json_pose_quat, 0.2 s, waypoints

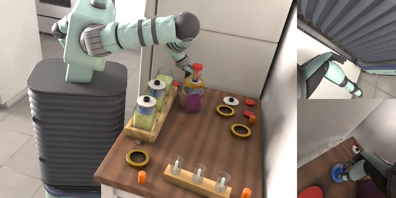R 487 -76 851, 0 0 -100, 96 -28 0, 6, tips 13 27 105, 13 54 105, 5 37 62. L 53 286 513, 0 0 -100, -65 76 0, 81, tips 13 10 103, 18 -89 104, 3 -89 105. Base. Camera 183 -1212 1521, 9 83 -55, 100 -5 8
{"right": {"position": [0.487, -0.076, 0.851], "rotation": [0.001, -0.800, -0.600, 0.001], "gripper": 0.006, "thumb": [0.013, 0.027, 0.105], "index": [0.013, 0.054, 0.105], "middle": [0.005, 0.037, 0.062]}, "left": {"position": [0.053, 0.286, 0.513], "rotation": [0.000, 0.344, -0.939, 0.001], "gripper": 0.081, "thumb": [0.013, 0.010, 0.103], "index": [0.018, -0.089, 0.104], "middle": [0.003, -0.089, 0.105]}, "base": [0.000, 0.000, 0.000]}

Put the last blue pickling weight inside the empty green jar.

{"right": {"gripper": 0.000, "thumb": [0.013, 0.030, 0.105], "index": [0.013, 0.050, 0.105], "middle": [0.006, 0.037, 0.062]}, "left": {"rotation": [0.001, 0.344, -0.939, 0.001]}}
